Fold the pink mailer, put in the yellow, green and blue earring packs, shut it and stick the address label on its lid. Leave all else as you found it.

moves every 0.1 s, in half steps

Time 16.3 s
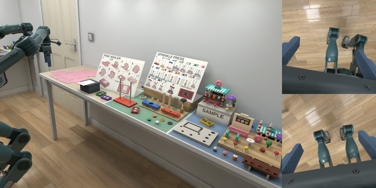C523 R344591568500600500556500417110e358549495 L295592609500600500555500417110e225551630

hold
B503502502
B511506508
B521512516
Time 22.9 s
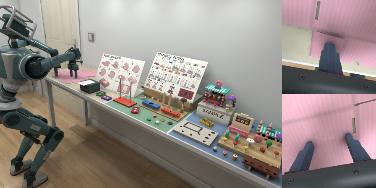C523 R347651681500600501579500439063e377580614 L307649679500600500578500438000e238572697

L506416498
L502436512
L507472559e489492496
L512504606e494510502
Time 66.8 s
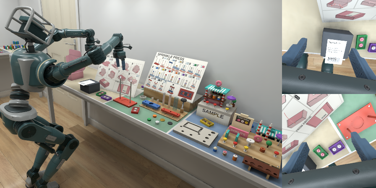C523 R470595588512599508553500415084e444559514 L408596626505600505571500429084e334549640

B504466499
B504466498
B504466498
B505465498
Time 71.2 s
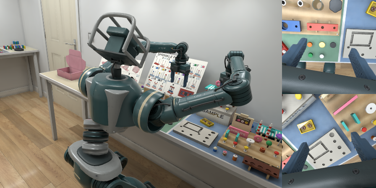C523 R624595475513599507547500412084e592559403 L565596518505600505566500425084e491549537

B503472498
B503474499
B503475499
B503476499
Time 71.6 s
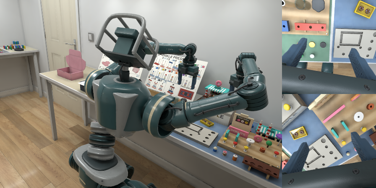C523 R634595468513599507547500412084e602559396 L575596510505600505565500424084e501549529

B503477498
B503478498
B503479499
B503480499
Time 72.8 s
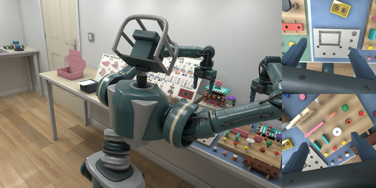C523 R652595453513599507546500411084e620559381 L594596496505600505565500424084e520549516

B501492500
B501493500
B501495500
B501496500
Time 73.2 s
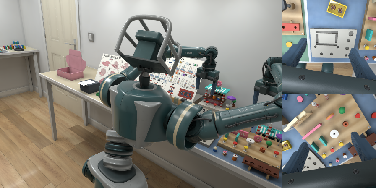C523 R655595451513599507546500411084e622559379 L596596494505600505565500424084e523549514

hold
hold
hold
hold
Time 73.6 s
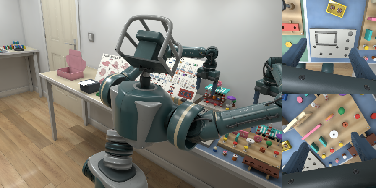C523 R655595451513599507546500411084e622559379 L597596494505600505565500424084e523549514

hold
R508504519506530508500 L508528504502502499500
R514508540511562514500 L515558509503504495500
R519512549514572517500 L519570511503506495500
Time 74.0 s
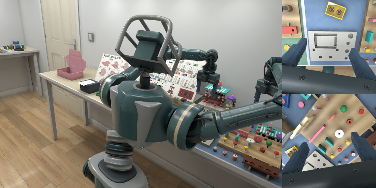C523 R657596455509599508524506403084e623559383 L598602495507600506563500423084e524552515

R519510549514572517500 L519566511505506493500
R518508547513572516500e501494543 L519566508505506493500
R518508547514572514500e500494538 L518568509503506495500
R519508549515574516500e502500537 L518568509503506495500
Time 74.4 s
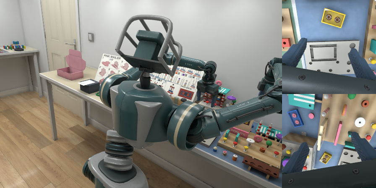C523 R661598465503599515469515406084e624558393 L602617497511599509560500420084e526558518

R521510548514574517500e502502537 L518566509505506493500
R521510548514572517500 L518566509504504492500
R521508548514572514500 L518562509503504495500
R521508548514572514500 L511538504502504496500
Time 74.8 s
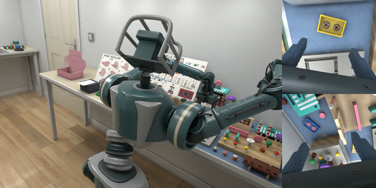C523 R665600476501597524423516439084e624559401 L606631498516598511557500418084e529564519

R522508549514572517500
R522508549514572517500
R523508548514572514500
R522508546514574514500
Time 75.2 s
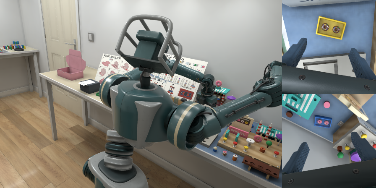C523 R670601487504594533401508489084e624560409 L606633499517598511556500417084e529565520

R521508542513568516500
R514504527509542511500
hold
R500498500502502499500 L500500500
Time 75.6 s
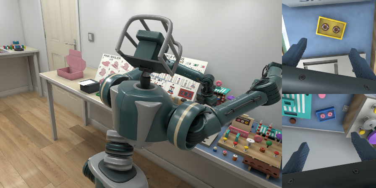C523 R673603493508593536403499523084e623562414 L606633499517598511556500417084e529565520

hold
R500500500
hold
hold
R506534513 L517530512
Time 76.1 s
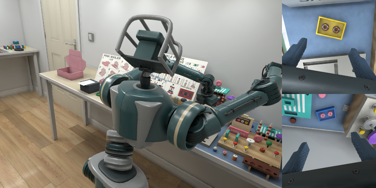C523 R673603493509593537403500523084e623561413 L606633499517598511556500417084e529565520

R513570528 L534558519
R518586535 L534568519
R516582533 L525558515
R514578533 L516546510
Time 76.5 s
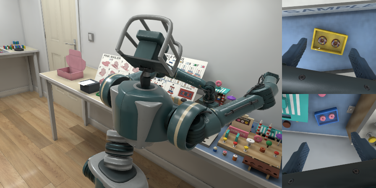C523 R676619500508593537403500523084e625570420 L613645503517598511556500417084e534574518

R512576531 L511538507500500500497e509518492
R508548519 L505524503
L500510500502500499497
L499500498502500499497
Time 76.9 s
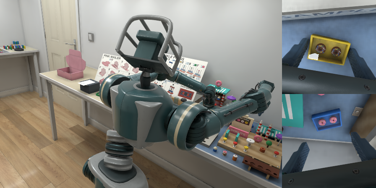C523 R677630504508593536403500522084e624577426 L614651503517598511556500417080e535577517

L500498500500500500497
L500500500500500500497
L500500500500500500497
L500500500500500500497
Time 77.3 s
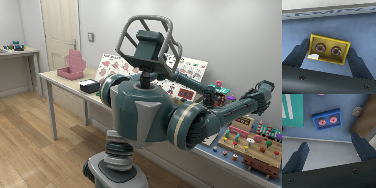C523 R677629504509593537403500523084e624577426 L614651503517598512556500417074e535577517

L500500500500500500497
L500500500500500500497
hold
L500500500500500500497
R500506500 L500494500
R502538499 L496466498500500500497
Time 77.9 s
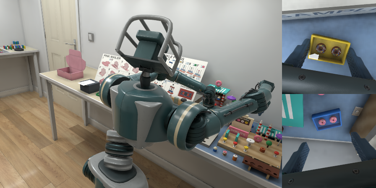C523 R677630504509593537403500523084e624577426 L614651503517598512556500417071e535576517

R502570499 L493432495
R503578503 L493408495
R502566509 L493398495
R502552512 L492396496
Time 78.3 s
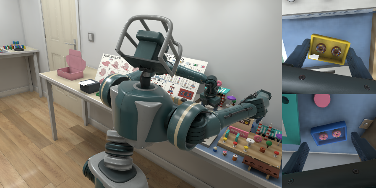C523 R678645505508593537403500523084e625585427 L613632502518598512556500417071e532567517

R503540513500500500497 L493404495
R502524509 L496440498
R500510503500500500497 L499480498
L501500502498500501500
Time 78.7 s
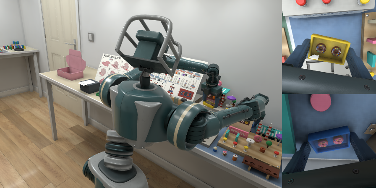C523 R679649506509593537403500523078e624589431 L612619502518598512556500417071e530562516

R498508501498500501497
hold
R498500501501500502497
hold
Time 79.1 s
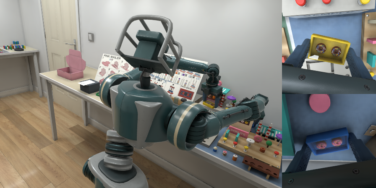C523 R678650506509593536403500523072e624590431 L612619502517598511556500417071e530562516

R500500500500500500497
R500496497 L494496502500498500500
R498472491500500500497 L462472513500484500500e467466516
R496442483 L427446528500468500500
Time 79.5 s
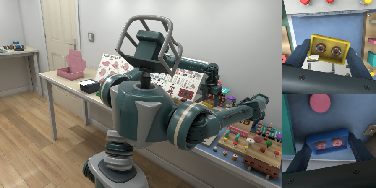C523 R678648506508593536403500523071e624588429 L609617503516598512560500420071e528559517

R494416474500500500497 L408432533500460500500
R492408468 L407432534500460500500
R491404464 L407438537501458502500
R490402462 L402444541500454503500e417456521
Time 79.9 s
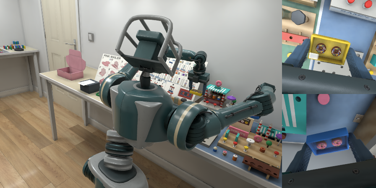C523 R677629499508593536403500523071e626575419 L588602511513598517581500442071e511547524

R489402460 L400458548498450501500e412464522
R484404459500498500500e492444455 L399472553500448500500e411474523
R469412456500488500500 L396484559500446500500e411484523
R453424451500474500500 L395492562498446501500e411492523
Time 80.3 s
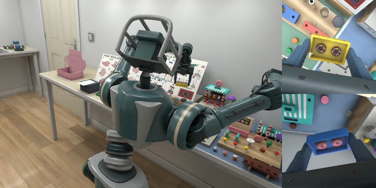C523 R672608490507593537402500519071e625563408 L566595521506598520597499476071e491541529

R431444450500454500500 L395496562500446503500
R413464450498440501500 L397496560501444502500
R403476450498432501500 L398496562501444502500
R400478450500428503500 L398498562498446501500e415514510
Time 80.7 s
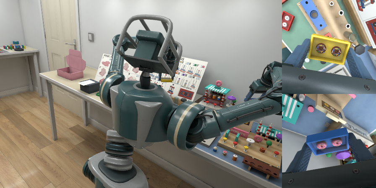C523 R655599478493593536402501478071e625561392 L543595534497598521598499518071e471543533

R400478450500428503500 L397498560498446501500e414518505
R400480450498428501500 L397496560501444502500e419524504
R400480450500426500500 L399496559501444502500e421532505
R408480451501432502500 L400498561500446500500e428548512
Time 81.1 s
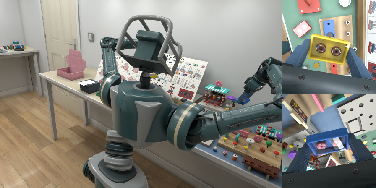C523 R633594467475593527427501431071e625562382 L521594547489598517583500556071e453548534

R444488468500458503500 L397498560500446500500e430556513
R480496491498484501500 L404498557501448502500e440548505
L441498535500468503500e466526499
hold
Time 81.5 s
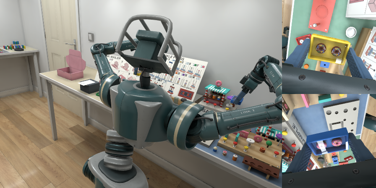C523 R626592462470593522442500419071e624562380 L502594557484598512559500581071e440558536

L500498503501498502500
hold
hold
hold
hold
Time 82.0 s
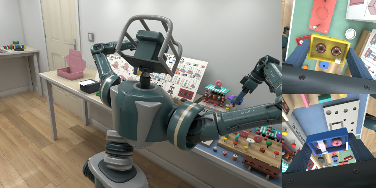C523 R626592462470593522442500419071e624562380 L502594558483598512558500581071e440558536

R500500503
hold
hold
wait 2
B500502500
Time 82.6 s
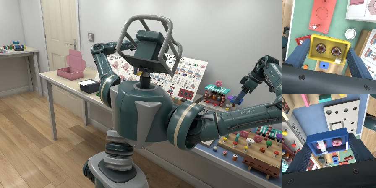C523 R626592463470593522442500419071e624562381 L502594558483598512558500581071e440558536

B499504500
B499506500
B499507500
L501500502 B499509500
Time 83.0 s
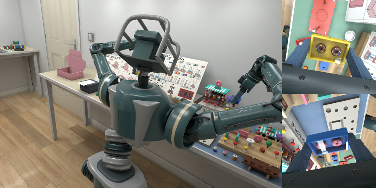C523 R624592464470593522442500419071e622562382 L500594559483598512558500581071e438558537

B498511500
B498513500
B498515500
B498517500
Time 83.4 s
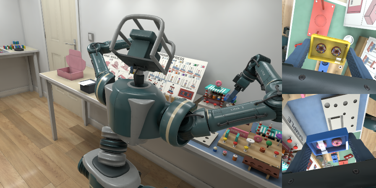C523 R620592467470593522442500419071e618562385 L496594562483598512558500581071e434558540

B497519500
B497520500
B497521500
B497523500
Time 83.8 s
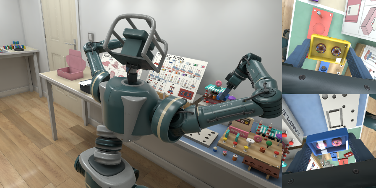C523 R612592473470593522442500419071e611562391 L487594568483598512558500581071e427558545

B496525500
B496527500
B496528500
R500500500 B496529500
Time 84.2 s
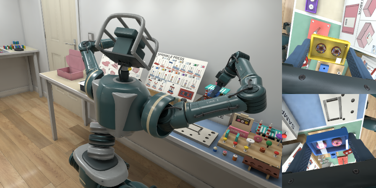C523 R602592480470593522442500419071e601562397 L478594575483598512558500581071e417558552

B496530500
B495532500
B495533499
B495534499
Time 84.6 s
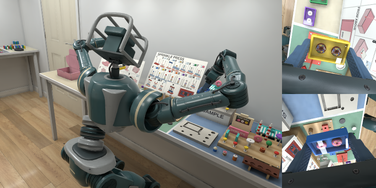C523 R590592488470593522442500419071e590562405 L466594584483598512558500581071e406558560

B495535500
B495536500
B495536500
B494537500
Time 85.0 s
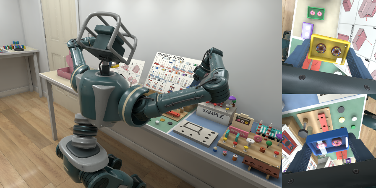C523 R579592497470593522442500419071e577562415 L455594592483598512558500581071e393558570

B494538500
B494539500
B495539500
B494540500
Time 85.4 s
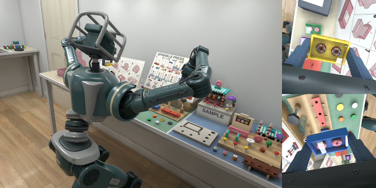C523 R563592508470593522442500419071e563562425 L439594603483598512558500581071e379558580

B494540500
B494540500
B494540500
B494541500
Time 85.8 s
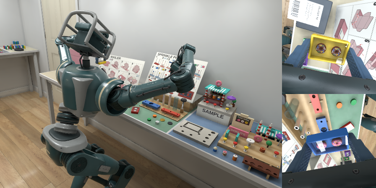C523 R549592518470593522442500419071e549562435 L425594614483598512558500581071e365558590

B494541500
B494540500
B495540499
B495540499
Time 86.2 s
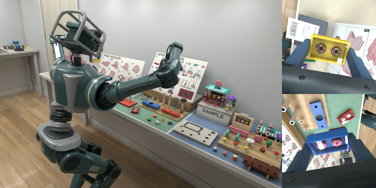C523 R534592529470593522441500419071e534562446 L410594624483598512558500581071e350558601

B494540500
B494539500
B494538500
B494537500
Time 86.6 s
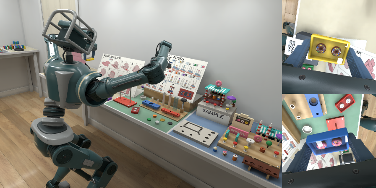C523 R520592539470593522441500419071e520562456 L396594634483598512558500581071e336558611

B495537500
B495537500
B495535500
B495534500
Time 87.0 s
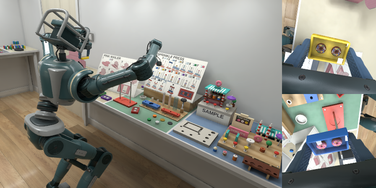C523 R507592548470593522441500419071e507562465 L383594644483598512558500581071e323558621

B495533500
B495532500
B496531500
B496530500
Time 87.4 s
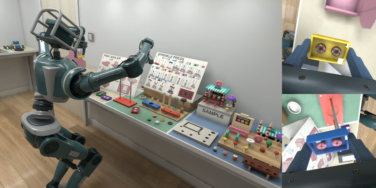C523 R496592556470593522441500419071e495562474 L372594652483598512558500581071e311558629

L500500500 B496529500
B496527500
B496525500
B496524500
